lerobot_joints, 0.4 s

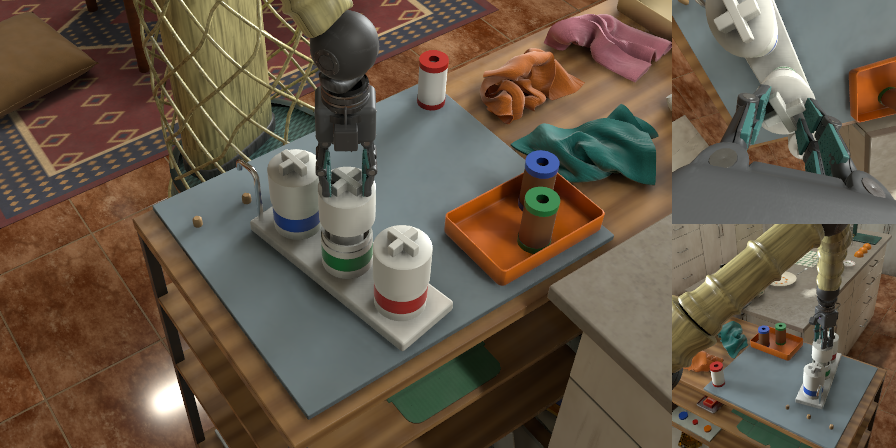R joints 135 40 -4 97 -43 -37 -123, 686 -568 1020, 0 0 -100, 81 59 0, 44. Torso joints 816. Camera 1242 -1319 1940, -41 53 -74, 81 59 -2
{"j1.pos": 135.1, "j2.pos": 40.4, "j3.pos": -3.6, "j4.pos": 97.3, "j5.pos": -42.9, "j6.pos": -37.4, "j7.pos": -123.3, "grip.pos": 39, "t1.pos": 816.4}

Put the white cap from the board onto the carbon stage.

{"j1.pos": 131.7, "j2.pos": 40.6, "j3.pos": -2.9, "j4.pos": 96.5, "j5.pos": -43.3, "j6.pos": -35.0, "j7.pos": -123.0, "grip.pos": 29, "t1.pos": 816.4}
